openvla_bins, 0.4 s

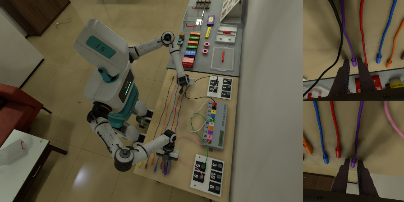R 89 440 1033, -6 93 36, 94 18 -29, 20. L 301 -174 1358, 34 -16 93, -93 -19 30, 20. Base. Camera 1129, -17 -51 -85

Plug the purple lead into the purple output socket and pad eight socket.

128 128 128 128 129 127 0 128 128 128 128 128 128 3 128 128 128
